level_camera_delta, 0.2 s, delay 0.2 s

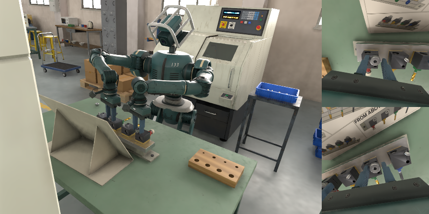R -221 507 973, 0 100 -1, -69 1 72, 36. L -74 505 867, 0 100 0, -68 0 73, 36. Base. Camera 631, 2 41 91, 100 -6 0

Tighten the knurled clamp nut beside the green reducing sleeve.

R500500500499394501500 L500500500500394500500 B500500500
